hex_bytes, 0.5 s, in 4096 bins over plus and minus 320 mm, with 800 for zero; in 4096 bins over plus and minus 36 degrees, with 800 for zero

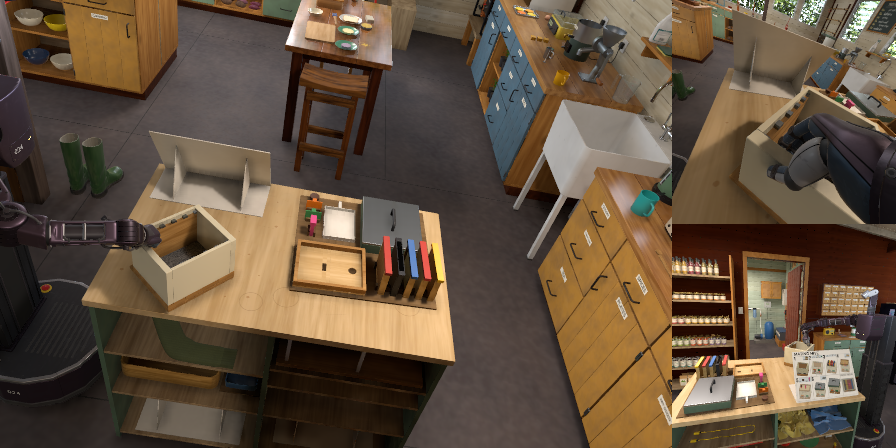R -383 1165 1131, -29 94 20, 58 0 82, 14, tips 15 25 104, 20 52 105, 4 50 105, -9 36 47, -19 35 43. Base. Camera 1327, 11 65 75, 99 -17 0

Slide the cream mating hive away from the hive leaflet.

7F87FF8017FE808806FFF7F9804800800800800806805806800800800800800800800800800
